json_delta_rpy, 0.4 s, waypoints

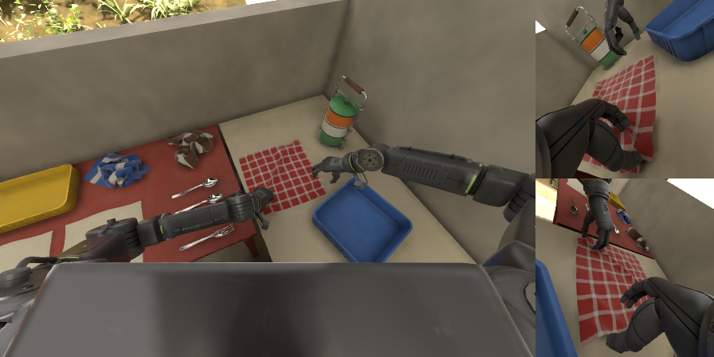R 455 -211 872, 0 0 -100, 44 90 0, 48, tips 12 9 104, 20 70 105, 5 70 105, -8 34 56, -18 33 50. L 372 7 821, 3 -2 -100, -84 55 -4, 39, tips 13 -14 104, 20 -65 105, 5 -65 105, -8 -34 56, -18 -33 50. Base. Head 0 60. Camera 120 -1 1452, 50 0 -87, 0 -100 0

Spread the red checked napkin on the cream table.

{"right": {"position": {"x": -0.1, "y": 0.1, "z": 0.0}, "thumb": {"thumb_x": 0.2, "thumb_y": -0.7, "thumb_z": 0.0}, "index": {"index_x": 0.0, "index_y": 0.4, "index_z": 0.0}, "middle": {"middle_x": 0.0, "middle_y": 0.2, "middle_z": 0.0}, "ring": {"ring_x": 0.0, "ring_y": 0.0, "ring_z": 0.2}, "little": {"little_x": 0.2, "little_y": 0.0, "little_z": 0.0}}, "left": {"position": {"x": -0.1, "y": -0.5, "z": -6.6}, "thumb": {"thumb_x": 0.0, "thumb_y": 0.4, "thumb_z": 0.0}, "index": {"index_x": 0.1, "index_y": -0.1, "index_z": 0.0}, "middle": {"middle_x": 0.0, "middle_y": -0.2, "middle_z": 0.0}, "ring": {"ring_x": -0.1, "ring_y": -0.4, "ring_z": 0.0}, "little": {"little_x": 0.1, "little_y": 0.0, "little_z": -0.1}}, "base": {"forward": 0.0, "left": 0.1, "turn_left": 0.0}, "head": {"pan": 0.1, "tilt": 0.0}}
